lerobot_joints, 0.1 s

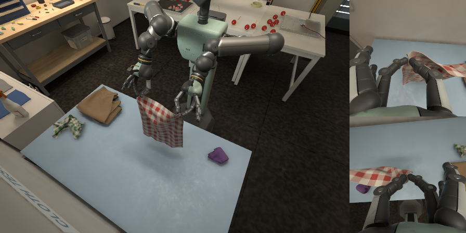R joints 131 -5 -122 49 -73 31 -125, 731 -26 1255, 47 -1 -88, 0 -100 1, 0, tips 0 -11 145, 23 80 144, 0 6 148, -23 80 144. L joints 131 39 -112 101 -59 -19 -121, 731 200 1252, 85 -1 -53, -1 -100 0, 0, tips 0 12 145, 23 -80 144, 0 -6 148, -23 -80 144. Torso joints 727. Base. Camera 1146 393 1824, -53 -29 -80, -48 87 0
{"right_j1.pos": 131.0, "right_j2.pos": -5.0, "right_j3.pos": -122.5, "right_j4.pos": 48.7, "right_j5.pos": -72.5, "right_j6.pos": 30.9, "right_j7.pos": -125.2, "right_grip.pos": 0, "right_thumb_x.pos": 0.0, "right_thumb_y.pos": -10.5, "right_thumb_z.pos": 145.3, "right_index_x.pos": 23.0, "right_index_y.pos": 80.0, "right_index_z.pos": 144.2, "right_middle_x.pos": 0.0, "right_middle_y.pos": 6.1, "right_middle_z.pos": 148.1, "right_ring_x.pos": -23.0, "right_ring_y.pos": 79.9, "right_ring_z.pos": 144.4, "left_j1.pos": 130.6, "left_j2.pos": 39.0, "left_j3.pos": -112.2, "left_j4.pos": 101.2, "left_j5.pos": -59.0, "left_j6.pos": -19.5, "left_j7.pos": -120.9, "left_grip.pos": 0, "left_thumb_x.pos": 0.0, "left_thumb_y.pos": 11.8, "left_thumb_z.pos": 145.4, "left_index_x.pos": 23.0, "left_index_y.pos": -79.7, "left_index_z.pos": 143.8, "left_middle_x.pos": 0.0, "left_middle_y.pos": -6.4, "left_middle_z.pos": 147.7, "left_ring_x.pos": -23.0, "left_ring_y.pos": -79.7, "left_ring_z.pos": 144.0, "t1.pos": 727.3, "forward.pos": 0.0, "left.pos": 0.0, "turn_left.pos": 0.0}

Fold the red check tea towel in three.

{"right_j1.pos": 131.0, "right_j2.pos": -5.0, "right_j3.pos": -122.5, "right_j4.pos": 48.7, "right_j5.pos": -72.5, "right_j6.pos": 30.9, "right_j7.pos": -125.2, "right_grip.pos": 0, "right_thumb_x.pos": 0.0, "right_thumb_y.pos": -3.2, "right_thumb_z.pos": 142.3, "right_index_x.pos": 23.0, "right_index_y.pos": 79.5, "right_index_z.pos": 143.8, "right_middle_x.pos": 0.0, "right_middle_y.pos": -6.6, "right_middle_z.pos": 142.3, "right_ring_x.pos": -23.0, "right_ring_y.pos": 80.0, "right_ring_z.pos": 144.3, "left_j1.pos": 130.6, "left_j2.pos": 39.0, "left_j3.pos": -112.2, "left_j4.pos": 101.2, "left_j5.pos": -59.0, "left_j6.pos": -19.5, "left_j7.pos": -120.9, "left_grip.pos": 0, "left_thumb_x.pos": 0.0, "left_thumb_y.pos": 3.8, "left_thumb_z.pos": 142.3, "left_index_x.pos": 23.0, "left_index_y.pos": -79.4, "left_index_z.pos": 143.9, "left_middle_x.pos": 0.0, "left_middle_y.pos": 6.0, "left_middle_z.pos": 142.3, "left_ring_x.pos": -23.0, "left_ring_y.pos": -79.8, "left_ring_z.pos": 143.9, "t1.pos": 727.3, "forward.pos": 0.1, "left.pos": -0.1, "turn_left.pos": 0.0}
